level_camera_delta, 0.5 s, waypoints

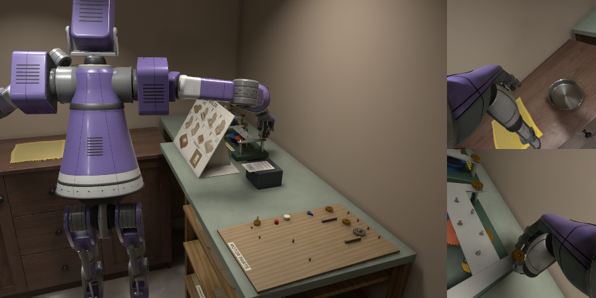R 213 616 1608, 0 100 0, 58 0 82, 22, tips 15 29 124, 24 66 125, 7 65 125, -10 40 64. L -672 480 1652, 0 100 0, 18 0 -98, 96, tips 15 12 123, 21 -106 124, 4 -106 125, -13 -107 122. Base. Camera 725, 2 39 92, 100 -4 0

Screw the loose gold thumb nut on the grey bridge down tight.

R499501501500601500482t501516496i499490498m499491497r500500495 L500500500 B500500500
